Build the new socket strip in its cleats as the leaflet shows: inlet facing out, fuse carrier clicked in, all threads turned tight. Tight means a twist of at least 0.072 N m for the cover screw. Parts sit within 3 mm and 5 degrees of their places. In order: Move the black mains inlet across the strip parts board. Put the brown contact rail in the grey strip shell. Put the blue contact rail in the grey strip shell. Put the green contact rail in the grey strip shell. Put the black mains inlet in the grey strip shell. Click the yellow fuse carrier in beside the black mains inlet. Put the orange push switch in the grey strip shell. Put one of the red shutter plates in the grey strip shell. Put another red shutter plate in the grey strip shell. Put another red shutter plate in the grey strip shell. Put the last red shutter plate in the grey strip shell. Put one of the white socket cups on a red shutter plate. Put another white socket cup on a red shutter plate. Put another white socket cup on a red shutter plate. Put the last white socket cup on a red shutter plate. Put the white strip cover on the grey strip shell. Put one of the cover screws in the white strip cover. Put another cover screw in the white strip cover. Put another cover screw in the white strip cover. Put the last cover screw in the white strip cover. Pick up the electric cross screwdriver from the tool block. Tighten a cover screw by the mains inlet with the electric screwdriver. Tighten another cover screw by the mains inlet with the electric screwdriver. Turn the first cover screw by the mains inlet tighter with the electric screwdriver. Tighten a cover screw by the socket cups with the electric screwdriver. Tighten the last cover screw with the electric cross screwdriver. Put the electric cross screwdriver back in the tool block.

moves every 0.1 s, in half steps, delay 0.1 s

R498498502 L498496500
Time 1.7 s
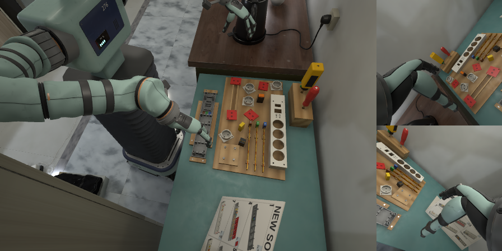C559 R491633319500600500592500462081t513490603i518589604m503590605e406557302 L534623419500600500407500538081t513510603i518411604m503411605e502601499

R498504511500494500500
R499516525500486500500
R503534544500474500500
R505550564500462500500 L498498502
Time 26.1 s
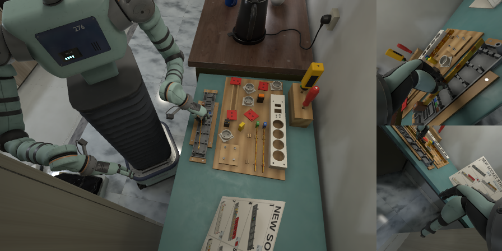C559 R419677307500600500599500489081t513490603i518589604m503590605e329647332 L497688365507600502402507521000t513466604i517455605m503456605e468666442

L503516503499514496500
L501516504499510498500
L501512502
L498510501
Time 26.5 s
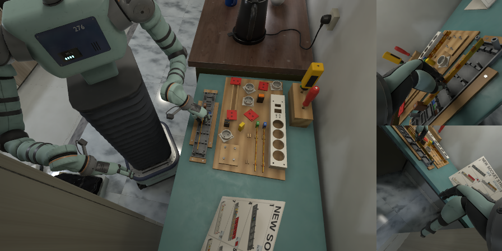C559 R419677307500600500599500489081t513490603i518589604m503590605e329647332 L497691365509600501404509527000t513466604i517455605m503456605e473664445

L498510501e512494505
L496510501e510494505
L494510502e504498505
L492508502e499500504
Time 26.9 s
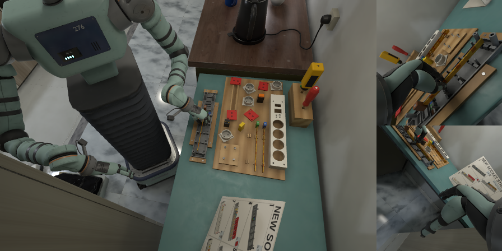C559 R419677307500600500599500489081t513490603i518589604m503590605e329647332 L497694365509600501404509527000t513466604i517455605m503456605e474663446

L493504504e497502503
L492502502e497502503
L494500502e497502503
hold
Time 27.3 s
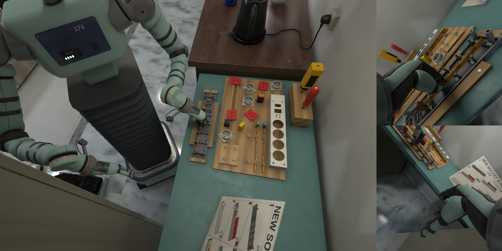C559 R419677307500600500599500489081t513490603i518589604m503590605e329647332 L496696366509600501404509527000t513466604i517455605m503456605e474664446

hold
L496498501498502499500
L494500502
hold
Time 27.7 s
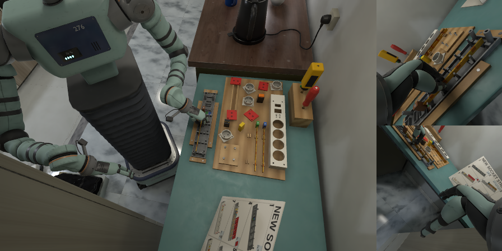C559 R419677307500600500599500489081t513490603i518589604m503590605e329647332 L496696366509600500404509528000t513466604i517455605m503456605e474663447

L499500502
L501500502
hold
hold
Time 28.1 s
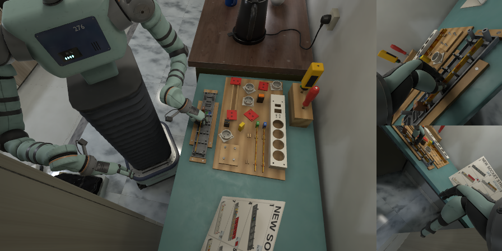C559 R419677307500600500599500489081t513490603i518589604m503590605e329647332 L495697366510600500404509528000t513466604i517455605m503456605e474663447

L498498501
L496498501
L494498502t500488496i499510496
L497498503
